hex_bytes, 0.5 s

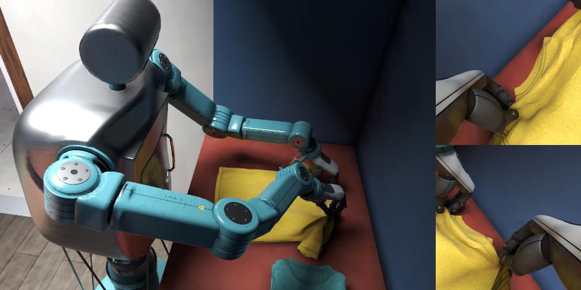R 335 801 682, 20 98 3, 97 -20 16, 0, tips 14 44 122, 21 51 124, 5 52 123. L 368 871 852, 0 100 0, -98 0 20, 0, tips 17 -43 122, 20 -58 125, 4 -54 123. Base. Camera 886, 1 63 78, 100 -1 0

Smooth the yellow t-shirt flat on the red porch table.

7C784B8F2800800800FFF8008008008008008008008008007EF7E471C8968107FFFFF8008008007F480F7F8800800800800800800
